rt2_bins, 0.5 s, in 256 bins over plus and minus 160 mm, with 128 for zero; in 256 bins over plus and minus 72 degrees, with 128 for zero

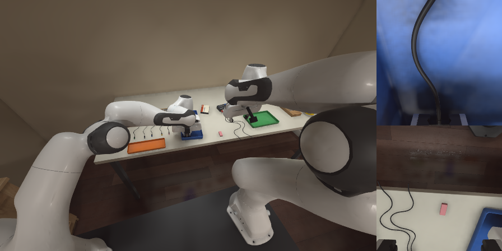R 389 -449 239, 0 0 -100, 0 100 0, 80. L 555 -198 20, -14 2 -99, -17 -99 0, 17. Camera -84 -23 720, 70 -20 -68, -28 -96 0

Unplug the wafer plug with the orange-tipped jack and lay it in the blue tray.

0 128 128 128 128 128 128 0 128 128 128 128 128 128 159
